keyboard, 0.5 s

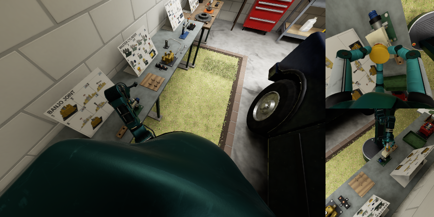R -243 600 394, -11 98 17, 11 18 -98, 44, tips 0 -31 152, 26 15 152, -26 15 152. Base. Camera 801, 0 87 49, 100 0 0

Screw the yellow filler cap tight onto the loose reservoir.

> f7 s1 i1 j1 x15 index 1 -1 1
